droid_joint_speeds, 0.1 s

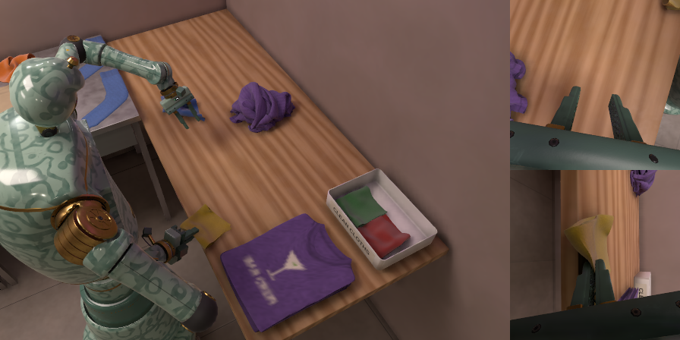R joints 46 40 -121 124 -22 -91 40, 304 -87 830, 82 39 -42, 38 20 91, 4. L joints 83 73 -95 111 109 -54 -40, 460 281 952, 26 -46 -85, -96 -12 -23, 40. Torso joints 357. Base. Camera 191 -825 1984, 27 58 -77, 89 -46 -3

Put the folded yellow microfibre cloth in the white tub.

[0.03, 0.04, 0.14, 0.18, 0.21, -0.09, -0.13, 1.00, 0.00, 0.00, 0.00, 0.00, 0.00, 0.00, 0.00, 0.64, 0.000, 0.000, 0.000, 0.00]
